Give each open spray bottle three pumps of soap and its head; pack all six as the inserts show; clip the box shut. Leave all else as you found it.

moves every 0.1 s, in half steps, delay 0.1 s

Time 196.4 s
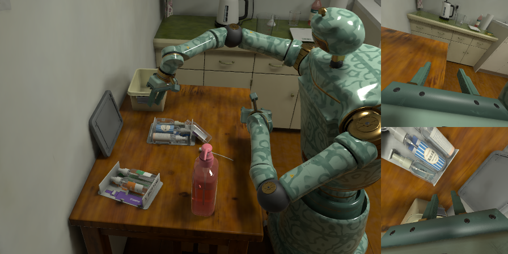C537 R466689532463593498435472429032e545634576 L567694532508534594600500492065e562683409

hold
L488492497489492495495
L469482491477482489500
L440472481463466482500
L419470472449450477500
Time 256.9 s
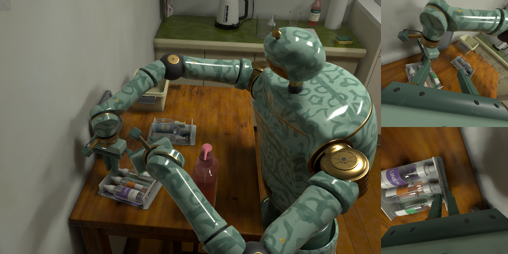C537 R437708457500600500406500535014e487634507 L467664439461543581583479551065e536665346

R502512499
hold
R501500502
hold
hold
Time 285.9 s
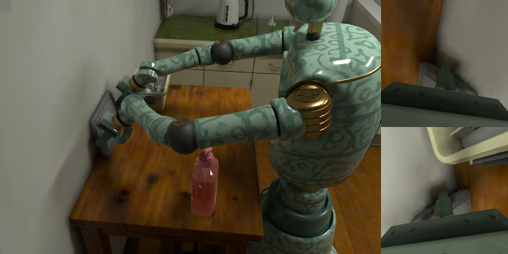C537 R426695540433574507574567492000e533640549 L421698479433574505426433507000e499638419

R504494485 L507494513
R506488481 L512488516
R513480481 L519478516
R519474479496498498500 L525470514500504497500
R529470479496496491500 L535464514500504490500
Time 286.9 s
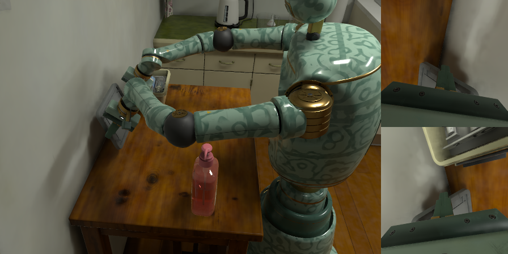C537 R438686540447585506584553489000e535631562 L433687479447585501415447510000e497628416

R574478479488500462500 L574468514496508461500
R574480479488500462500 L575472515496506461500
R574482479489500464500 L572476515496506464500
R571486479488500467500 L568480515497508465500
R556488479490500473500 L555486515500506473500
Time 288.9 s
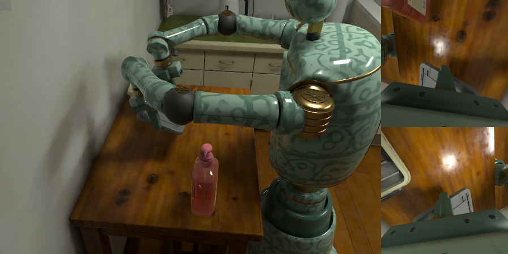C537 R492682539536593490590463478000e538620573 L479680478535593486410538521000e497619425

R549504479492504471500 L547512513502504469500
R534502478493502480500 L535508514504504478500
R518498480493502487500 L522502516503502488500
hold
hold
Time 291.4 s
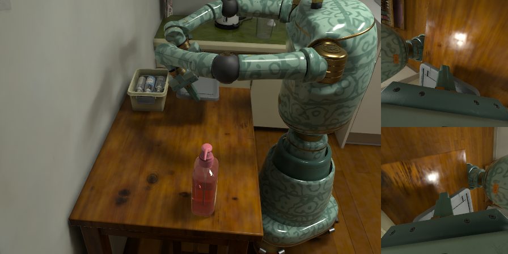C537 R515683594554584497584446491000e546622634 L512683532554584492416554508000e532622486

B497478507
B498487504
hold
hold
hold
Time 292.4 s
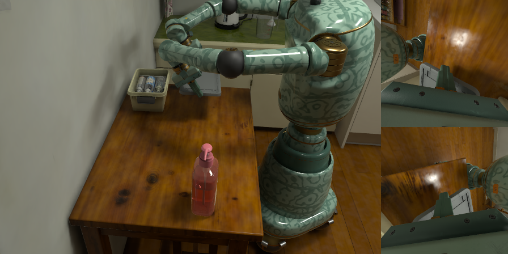C537 R516684600554584498584446493000e546622639 L514683538554584493416554506000e535622491

R511552492494502499500 L507552524
R513572493496504501500 L510572527504502499500
R514582492 L511582529
R514578492 L511580529506502498500
R512560489494502499500 L510562527
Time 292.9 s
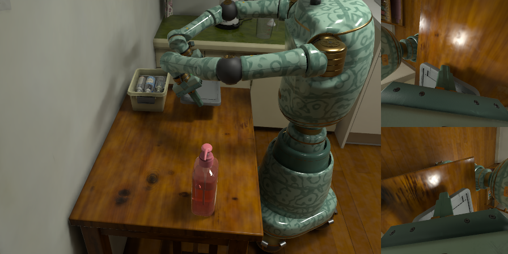C537 R518699602554584498584446492000e547631640 L515698540554584492416554507000e535631495

R508540487 L507540524
R506518484 L508518521506500501500
L507504520
hold
hold
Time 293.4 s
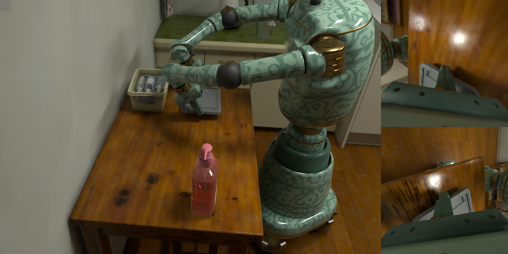C537 R519709603554584497584446491000e548637639 L516708541554584492416554508000e536637499

hold
hold
hold
R503496480 L506498518
R502502479 L506502518
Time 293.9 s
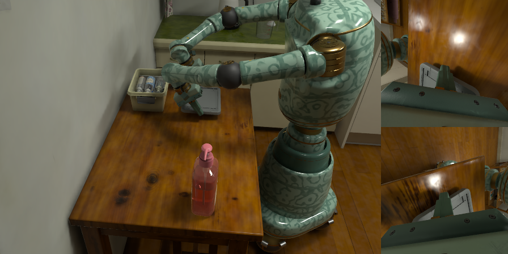C537 R519709603554584497584446491000e548637639 L516708541554584492416554508000e536637499

R502506479 L506506518
R503506480 L506508518
R503506480 L508508519
R505508479 L508508519
R505508479 L506508518
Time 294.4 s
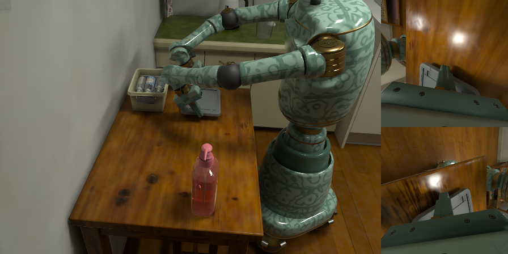C537 R519711603554584497584446491000e548639638 L516710541554584492416554508000e537639500

R503506480 L506508518
R503506480 L507508520
R502508479 L507508520
R502508479 L506508518
R502506479 L507508520
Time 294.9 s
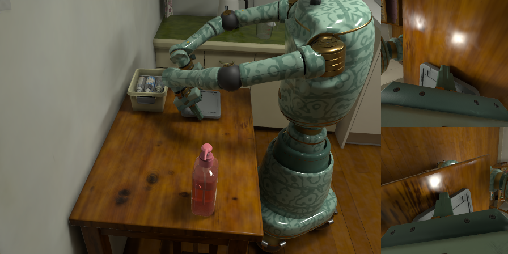C537 R519714603554584497584446491000e548640637 L516713541554584492416554508000e537640501

R500498500500500500500 L500496500500500500500
L500492500
hold
R504500499
R503500500
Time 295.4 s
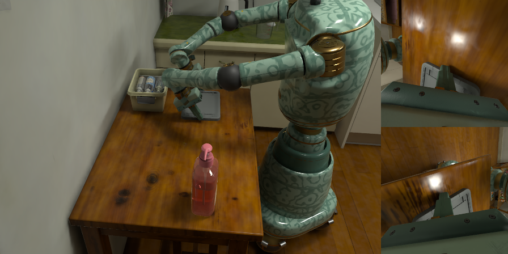C537 R519714603554584498584446492000e548640636 L516714541554584491416554508000e537640502

hold
hold
R501498502 L500498497
R502494506 L501494494
R501486509501500504500 L500486490500500503500
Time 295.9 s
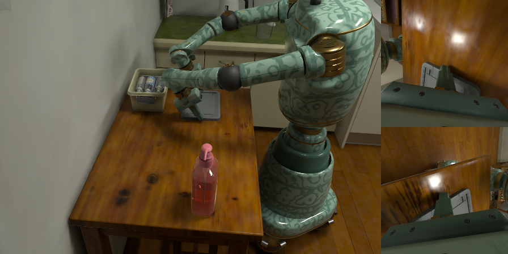C537 R519714603554584497584446491000e548640637 L516713541554584492416554508000e537640501

R501478512501500509500 L499478488501500509500
R497464512501500519500 L496464488502500520500
R495448511501500532500 L493448490503500532500
R496430505501498546500 L494432492504498546500
R498420501504498556500 L498422497506498557500
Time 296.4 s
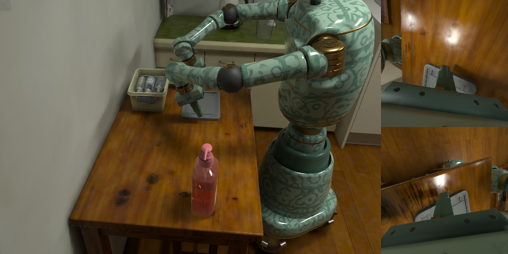C537 R518707606542591498590458491000e550634649 L515706538542591493410542509000e536635489

R503414498503498562500 L500418497508498563500
R507414495504498564500 L502418499508498563500
R508416497503498562500 L504418499508498563500
R507422495504498556500 L504424499506498557500
R505442497503500542500 L504444499505500541500
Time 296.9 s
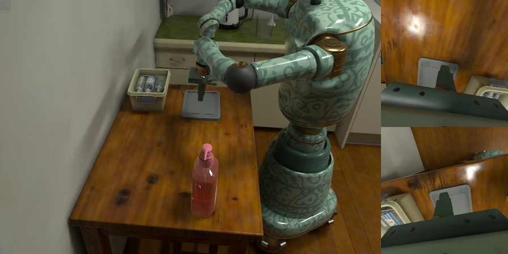C537 R518686606487599501599513492000e561622668 L514685538487599500401487508000e540623468

R503464498501500526500 L503466500503500525500
R502484499501500512500 L500484500501500512500
L500494500
L502500499500500500500
hold
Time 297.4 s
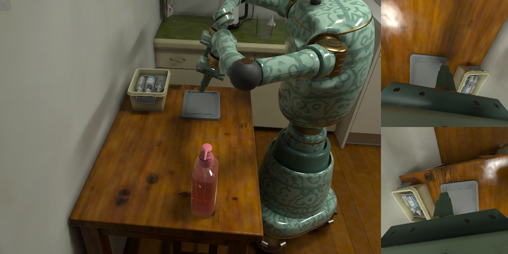C537 R519677606465594503593535493000e564618672 L514677538466594503406466507000e542618465

hold
hold
R501504502e500516503 L502506499e498516501
R500518500e498542504 L500518500e494540499
R500536500e493568505 L500536500e490564500
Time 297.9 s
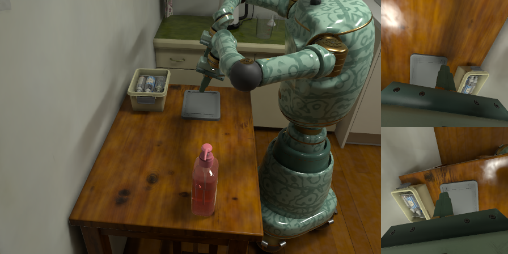C537 R519677606466594503594534493000e564619672 L514677538466594503406466507000e542619465

R500550500500500497500e491580504 L500550500499500498500e487576499
R500556500e491582504 L500556500e487578499
R500544500e491566504 L500544500e487562499
R500538500e489558505 L502538499e486554498
R500538500e488558504 L500538500e484556499
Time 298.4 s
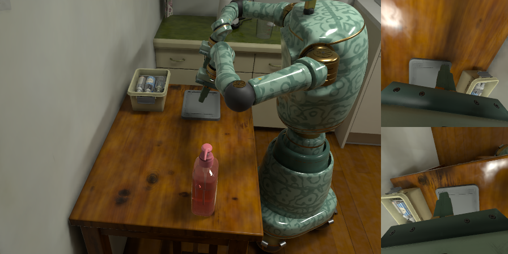C537 R519689606467594503594533493000e561638673 L514689538467594502406467507000e539637464

R500542500e488562504 L500542500e484558499
R502540499e488560504 L500540500e486558500
R502536499e488560504 L503536500e486556500
R502530499501498502500e487556502 L503530500e484552502
R503516500e487546502 L503518500e484540502
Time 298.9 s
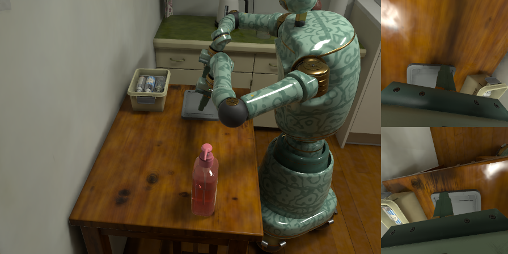C537 R519701606467594503594533493000e557657674 L514701538467594502406466507000e535655464

L503504500501500502500e491522501
L503496500e498506501
hold
hold
hold
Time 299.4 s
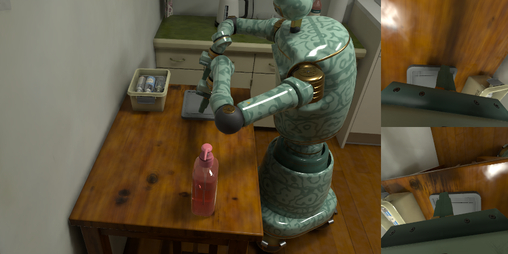C537 R519702606466594503594534494000e557660674 L515702538466594503406466507000e534657464

R500512500500500503500 L500516500498500501500e500500500
R498526501499500506500e507502507 L501532502500498503500e500502503
R498542504e510510507 L502548503499498506500e501514504
R498548501500500503500e510522503 L502556506
R499546496500500503500e506528498 L501552509
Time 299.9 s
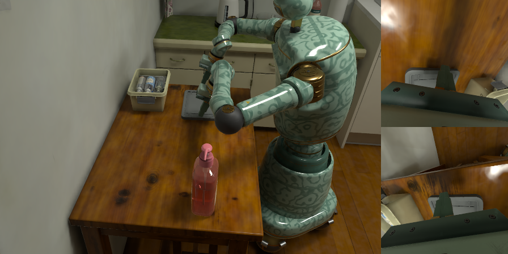C537 R519707606464593502593536493000e558661675 L515708538464593502407464506000e533658465

R497536490 L501540512
R498522484 L502522513
R502508482 L503506518
R501500484 L503500515
R500498490 L503500510
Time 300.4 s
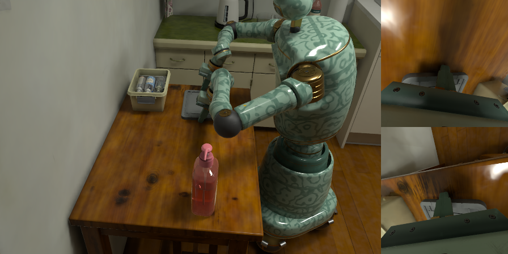C537 R518715603463593502593537493000e557666672 L515716541463593501407463506000e533664469

R499498488
L501500512
hold
hold
R501492487 L501492512
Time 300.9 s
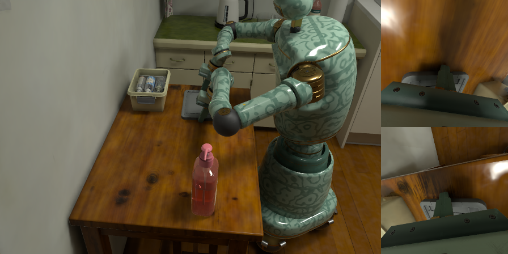C537 R518715603463593504593537493000e556665672 L515716541463593500407464505000e533664469

R501482487e492482499 L501484512
R501466487e490466500 L504466512
R501450487e490462500 L504450512
R499432488e490460500 L502432513
R496418488 L498418514
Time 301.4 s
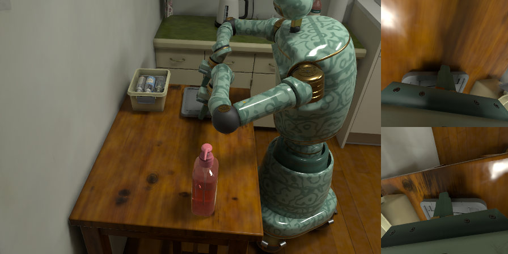C537 R518709603463593504593537493000e555659672 L515711541464593500407464506000e532660469

R490406490 L493406515
R486402490 L489400515
R477400492 L480400517
R467404494496496501500 L468404518
R453414497 L458414520504502499500
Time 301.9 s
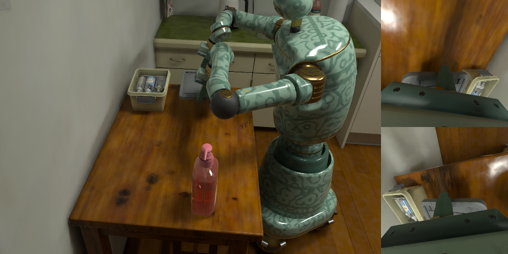C537 R515687604463593504593537493000e553646671 L512688542464593499407464505000e530646471

R447426498 L449426522
R452448498 L455446520504504499500
R465468496 L467466519
R481482491497498500500 L483482514
R495490489
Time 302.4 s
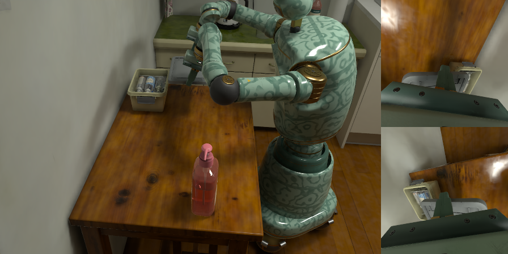C537 R503671606464593504593536493000e551637668 L500673544465594500407465505000e529636475

R501496487496496501500
hold
hold
hold
R489494491 L488494514
